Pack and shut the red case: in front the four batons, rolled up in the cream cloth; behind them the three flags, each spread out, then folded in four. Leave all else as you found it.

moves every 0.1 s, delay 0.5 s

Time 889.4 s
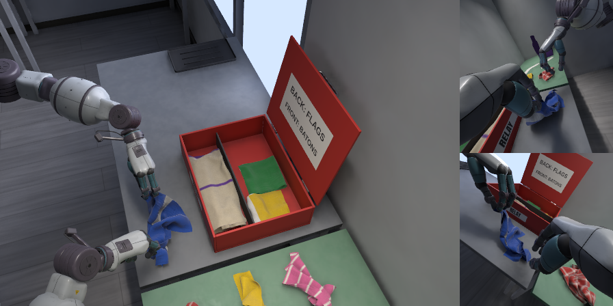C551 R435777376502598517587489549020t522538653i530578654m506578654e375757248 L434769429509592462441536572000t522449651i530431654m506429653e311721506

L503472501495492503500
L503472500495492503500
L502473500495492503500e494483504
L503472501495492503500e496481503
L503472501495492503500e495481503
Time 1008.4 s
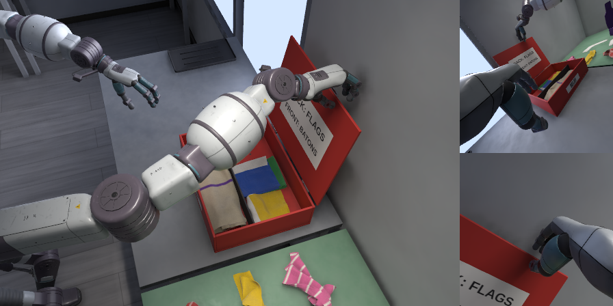C551 R578693454550585517580447528030t521533653i530583654m506583654e448681358 L421751509538590480413543525085t521495653i530390654m506389654e272703565

R497516497t500501500i500499500
R495513498t500502500i500499500
R493508498t500504499i500497499m500498499
R491504498
R489500496t500506499i500495499e500496486
R486499495t500501500i500498500e499494483
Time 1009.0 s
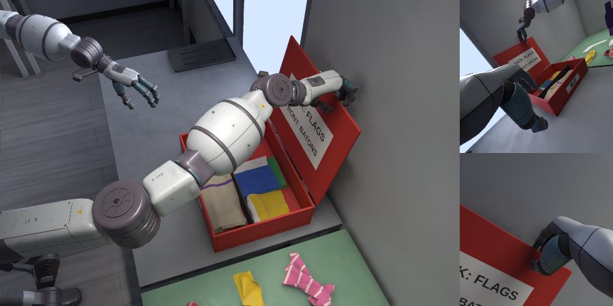C551 R576699454551585517580447528024t522537653i530581654m506582654e449685354 L421751509538590480413543525085t521495653i530390654m506389654e272703565

R483498494t500503499i500497499m500499500
R481499493
R480495494t500504499i500496499m500498500
R480498493
R480500493
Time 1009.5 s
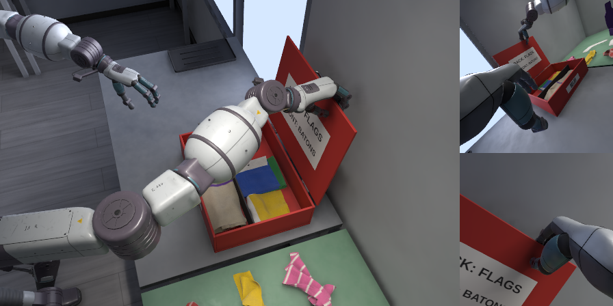C551 R572702452551585517580447528017t522542652i530579654m506580653e449684348 L421751509538590480413543525085t521495653i530390654m506389654e272703565

R480500493m500499500e498497481
R481501493i500498500m500499500e497496481
R480501493
R480503493t500502500m500499500
R480503493i500498500m500499500
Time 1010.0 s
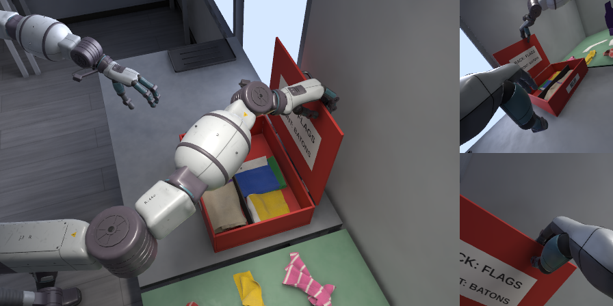C551 R563701449551584517580446528011t522545651i530576653m506578653e448684337 L421751509538590480413543525085t521495653i530390654m506389654e272704565

R481503493m500499500
R482503494t500502500i500497500m500498500e497498486
R489502496
hold
R500500500t500501500
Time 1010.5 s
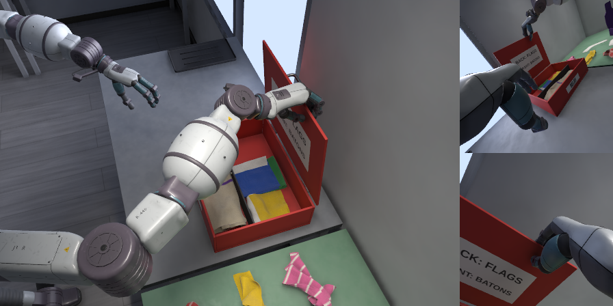C551 R553702446551584517580446528009t522546651i530575653m506576653e447684328 L421751509538590480413543525085t521495653i530390654m506389654e272703565

Rt500499500i499500500
Ri500501500
Rt500498501m500500501
Rt500498501i500501500m500501501
R501501499t500497501
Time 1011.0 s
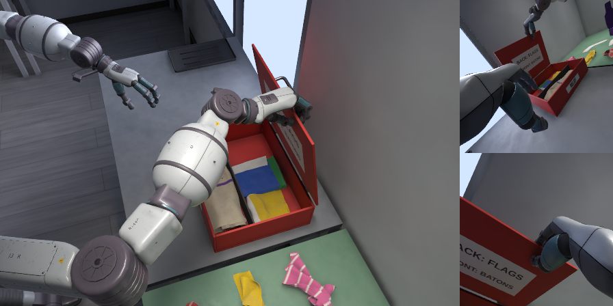C551 R547703444551585517580447528007t522546652i530573654m506574653e446683324 L421751509538590480413543525085t521495653i530390654m506389654e272704565

Rt500496501i500502501m500502500
R501500499
Rm500501500
Rt500499500
hold
R497501499
R491502496
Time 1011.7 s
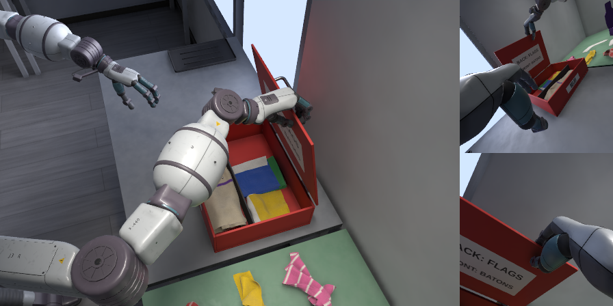C551 R547703443550585517580447528014t522541653i530575654m506576654e446683324 L421751509538590480413543525085t521495653i530390654m506389654e272704565

R484504494
R479505492500500499500
R474508491501500499500e496501482
R471510490501500499500
R469512490
R468516489500500499500
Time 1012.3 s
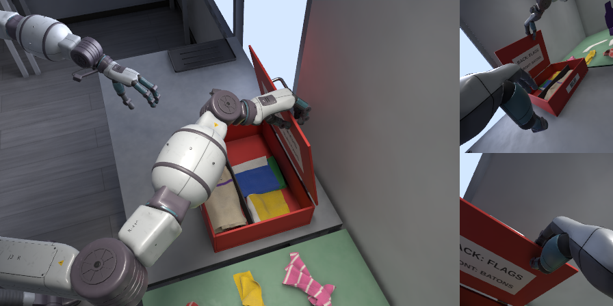C551 R544704442551585517580447528017t521539653i530576655m506576654e446684321 L421751509538590480413543525085t521495653i530390654m506389654e272704565

R468518489500500498500e494509478
R467521488501500497500t500501500e494511477
R466523488501500496500e493513479
R466525488502500496500e494517480
R467528488502500495500t500503499e494518481 Le500500500
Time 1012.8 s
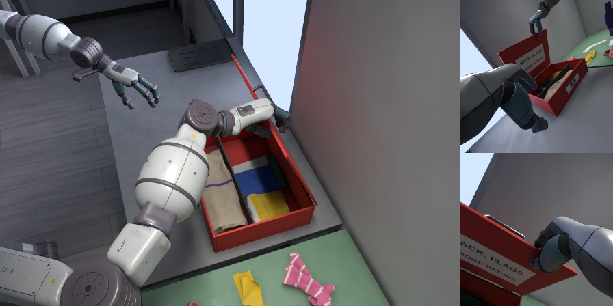C551 R530709437553583518579444527017t521539653i530576655m506576654e443687310 L421751509538590480413543525085t521495653i530390654m506389654e272703565

R469529489502500495500e494520482
R471528491502500494500e495520486
R472533490502500494500t500503499e495523487
R473534491502500493500e495525487
R475535491502500492500t500503499e495527489
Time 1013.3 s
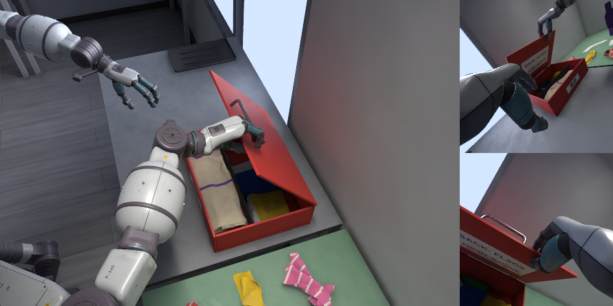C551 R513720431559578520574438525018t522538654i530576655m506576654e440694299 L421752509538590480413542525085t521495653i530390654m506389654e272704565

R477537492502500493500t500504499e496527493
R480536493503500493500e496526493
R482534494503500494500e497523497
R484534494502500494500e497523498
R486533495501500495500t499504500e497523499
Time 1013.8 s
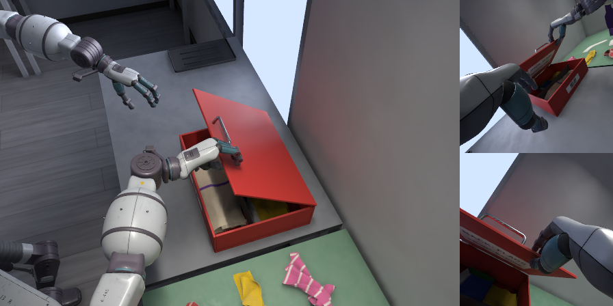C551 R500735427568570523566429523017t521539653i530576655m506576654e437706293 L421751509538590480413543525085t521495653i530390654m506389654e272703565

R488531496502500495500e497522500
R490529497502500495500e498520502
R492527497502500496500e498518502
R493525498501500497500e498517501
R495521498501500497500t500503499e499513504
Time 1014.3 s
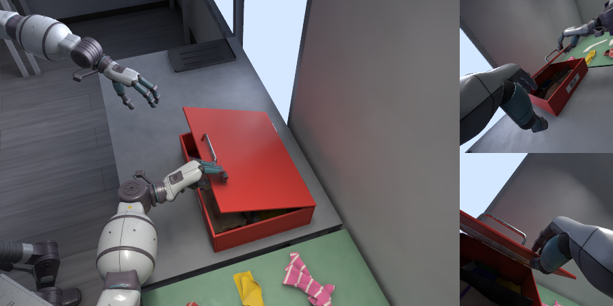C551 R491753424575561526558421520017t522539653i530576655m506576654e435718291 L421751509538590480413543525085t521495653i530390654m506389654e272703565

R496518498501500497500e499511503
R497515499
R498511500500500499500
R499505500
Rt501502499
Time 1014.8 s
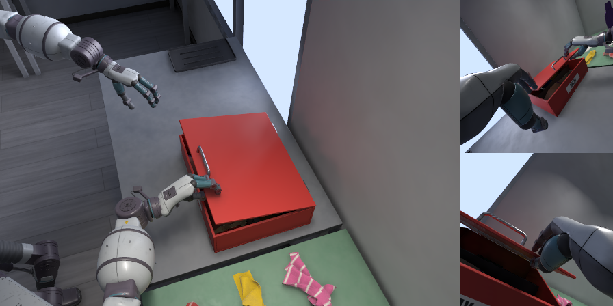C551 R487766423579555527552416518016t521540654i530576655m506576654e434727292 L421751509538590480413542525085t521495653i530390654m506389654e272703565

hold
hold
R498501499
R496505499
R494508498
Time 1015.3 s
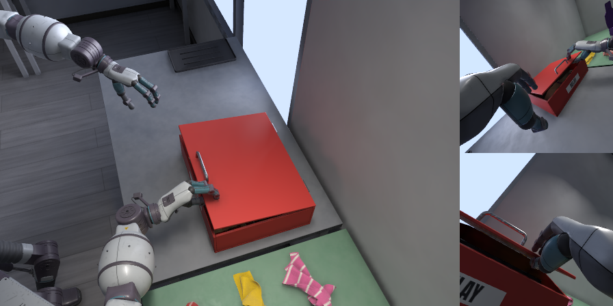C551 R486770422580553528550415518016t521540653i530576655m506576654e434730292 L421751509538590480413542525085t521495653i530390654m506389654e272703565

R494508498
R493508497
R492507497
R491505497
R492502498e500500500
R493502498e500499500
R494502498
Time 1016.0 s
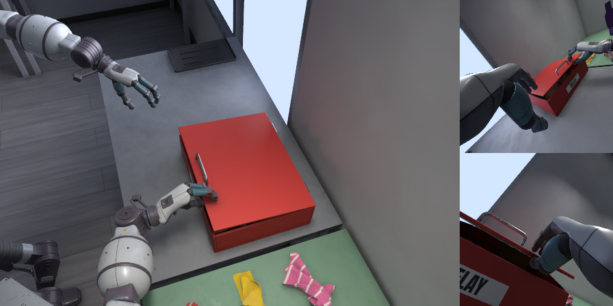C551 R484773422580553528550415518016t522540653i530576655m506576654e433732292 L421751509538590480413542525085t521495653i530390654m506389654e272703565

R495502498
R495503498t500502500
R496503498
R496504499
R496504499t499499500
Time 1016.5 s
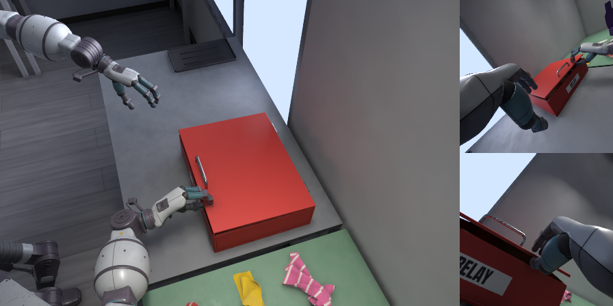C551 R481776420580553528550415518016t522540653i530576655m506576654e433733291 L421751509538590480413543525085t521495653i530390654m506389654e272703565

R495504499t499498500
Rt500498500
R498501499
hold
hold
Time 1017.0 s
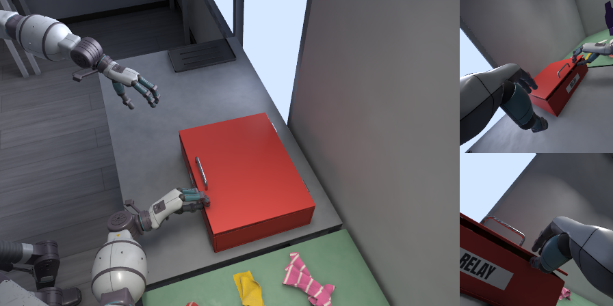C551 R478777420580553528550415518014t522542653i530576655m506576654e432735291 L421751509538590480413543525085t521495653i530390654m506389654e272703565

hold
R502500501499500503500t500498500i500502499m500502500
R504499501498500507500
R504500501497500509500t500496500i500505500m500504500e503488499
R502502501497500509500i500503500
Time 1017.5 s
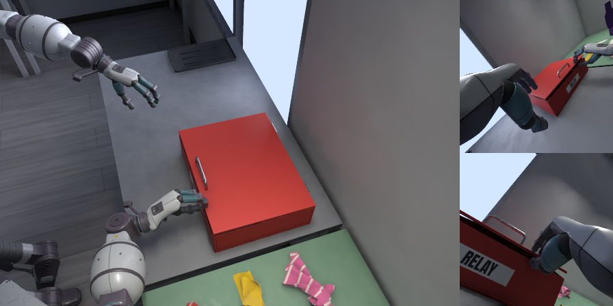C551 R477778419580553528550415518016t521540653i530576655m506576654e432735291 L421751509538590480413543525085t521495653i530390654m506389654e272703565

R500505501497500506500
R500506500
R500508499m500499500
R501509499i500499500m500498500
R501509500i500498501m500497500
R501508500m500496500
